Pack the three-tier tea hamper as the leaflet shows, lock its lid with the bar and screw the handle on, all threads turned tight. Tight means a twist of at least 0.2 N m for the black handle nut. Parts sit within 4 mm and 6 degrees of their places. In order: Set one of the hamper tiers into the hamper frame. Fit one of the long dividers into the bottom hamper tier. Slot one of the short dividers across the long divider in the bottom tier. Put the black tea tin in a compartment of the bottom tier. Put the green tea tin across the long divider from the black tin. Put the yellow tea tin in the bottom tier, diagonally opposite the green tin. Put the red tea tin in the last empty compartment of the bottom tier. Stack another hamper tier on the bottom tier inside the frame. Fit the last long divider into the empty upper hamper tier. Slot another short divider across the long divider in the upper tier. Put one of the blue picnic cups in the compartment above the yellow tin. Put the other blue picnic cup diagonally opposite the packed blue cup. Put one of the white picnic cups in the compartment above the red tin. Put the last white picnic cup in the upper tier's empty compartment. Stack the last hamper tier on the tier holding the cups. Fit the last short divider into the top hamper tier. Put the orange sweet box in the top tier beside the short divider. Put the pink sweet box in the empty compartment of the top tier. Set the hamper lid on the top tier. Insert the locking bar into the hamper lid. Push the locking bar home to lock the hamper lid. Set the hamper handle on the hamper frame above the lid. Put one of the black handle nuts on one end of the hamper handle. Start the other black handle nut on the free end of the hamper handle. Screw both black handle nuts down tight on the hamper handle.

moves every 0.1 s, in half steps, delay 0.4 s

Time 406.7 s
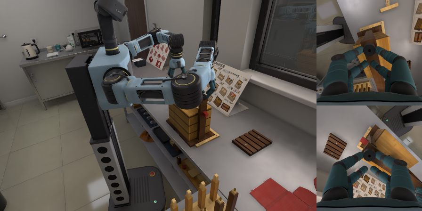C533 R551617446500600500415500552022t518481631i519520632m481511629r481488629e518573377 L520617492500600500600500508022t519519631i519481631m481490629r481510629e492568563

R496500474500666500500m500492497r500508497 L484500523500666500500m500499500r500501500
R490500475500666500500t500508498i500486495m500496499r500504499 L490500524500666500500
R485498478500666500500t500506498i500489496m500502501r500498501 L495500528500666500500
R480498481500666500500t500505499i500490497m500505502r500495502e490496481 L502500527500668500500t500496499i500507498
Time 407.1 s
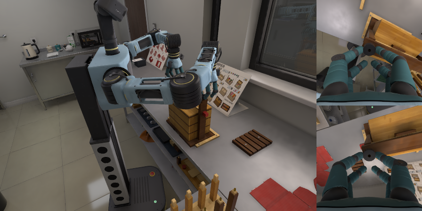C533 R553616443500600500486500599022t518481631i519519631m481512629r481487629e518572376 L516617494500600500569500428022t519519631i519481631m481489629r481512629e491570565

R477498486500666500500t500504499i500492498m500506502r500494502e490490483 L506500524500668500500t500495498
R473500491500668500500t500503499i500494498m500506502r500494502e491490486 L511500521502668500500m500501500r500499500
R472500495500668500500e492488490 L516500518502666500500i500508497
R473500502500668500500 L521500513502666500500t500494498i500511496m500503499r500497499
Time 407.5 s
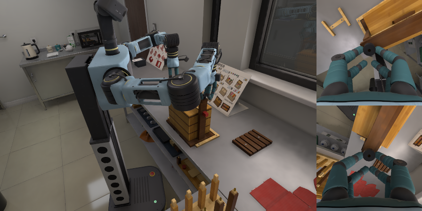C533 R552617439500600500568500573021t518481631i519519631m481508628r481491628e516571372 L515617498500600500488500401022t519519631i519481631m481488629r481513629e488573568

R474500506500666500500t500506498i500491497m500498499r500502499 L522500510500666500500t500493498i500512496m500504499r500496499e502508499
R474500512500666500500t500508498i500488496m500494498r500506498 L524500504500666500500i500512496
R479500518500666500500t500509497i500487495m500493497r500507497 L523500497500666500500
R483500521500666500500t501510497i500486495m500494498r500506498 L523500491500668500500m500500499r500500499
